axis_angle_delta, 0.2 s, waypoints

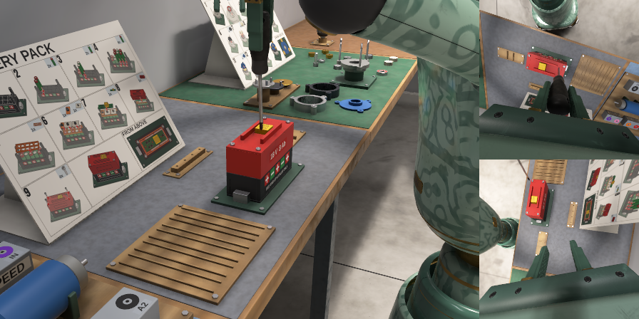R 532 -211 289, 0 42 -91, 100 0 0, 42. L 456 86 286, -1 -8 -100, 30 95 -8, 33. Base. Camera 426 915 467, 7 -90 -42, -100 -7 0

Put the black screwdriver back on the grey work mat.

right position: 0.1 0.0 -0.1; rotation: -0.39 0.92 -0.07 0.1
left position: 0.2 -0.7 1.5; rotation: -0.31 0.16 0.94 25.5; gripper: 2.3
base: 0.0 0.0 0.0
